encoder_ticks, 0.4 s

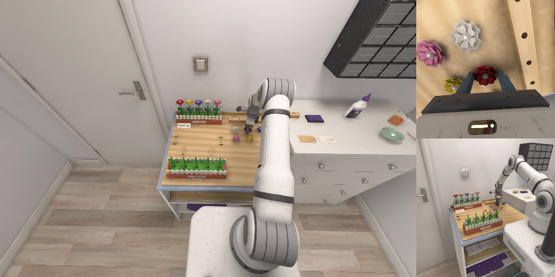R joints 8 61 75 -1 44 -81, 704 -92 35, -1 -1 -100, 96 -29 -1, 55. Torso joints 587. Base. Head 2 51. Camera 0 152 793, 63 2 -78, 3 -100 0
2140,2741,2903,2042,2551,1130,55,587,0,0,2048,2068,2628

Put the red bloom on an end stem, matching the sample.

2141,2739,2907,2045,2544,1127,49,587,0,0,2048,2067,2627
